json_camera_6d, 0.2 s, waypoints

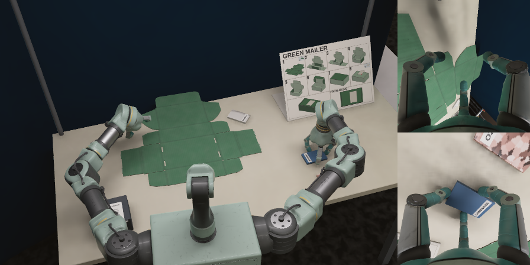R 484 88 1859, 4 71 71, -96 23 -17, 61, tips 0 -37 146, 34 19 146, -34 20 146. L -263 -42 1894, 0 7 100, -67 -74 6, 80, tips 0 49 147, 42 -24 147, -41 -24 147. Base. Camera 1409, -4 -71 -70
{"right": {"position": [0.484, 0.088, 1.859], "rotation": [0.289, 0.668, -0.686, -0.956, 0.235, -0.175], "gripper": 0.061, "thumb": [0.000, -0.037, 0.146], "index": [0.034, 0.019, 0.146], "middle": [-0.034, 0.020, 0.146]}, "left": {"position": [-0.263, -0.042, 1.894], "rotation": [-0.746, 0.664, -0.046, -0.666, -0.744, 0.059], "gripper": 0.080, "thumb": [0.000, 0.049, 0.147], "index": [0.042, -0.024, 0.147], "middle": [-0.041, -0.024, 0.147]}, "base": [0.000, 0.000, 0.000]}

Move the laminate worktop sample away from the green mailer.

{"right": {"position": [0.484, 0.089, 1.859], "rotation": [0.289, 0.668, -0.686, -0.956, 0.236, -0.174], "gripper": 0.069, "thumb": [0.000, -0.041, 0.146], "index": [0.038, 0.021, 0.146], "middle": [-0.039, 0.022, 0.146]}, "left": {"position": [-0.263, -0.042, 1.894], "rotation": [-0.746, 0.664, -0.046, -0.665, -0.744, 0.059], "gripper": 0.081, "thumb": [0.000, 0.049, 0.147], "index": [0.042, -0.024, 0.147], "middle": [-0.042, -0.024, 0.147]}, "base": [0.000, 0.000, 0.000]}
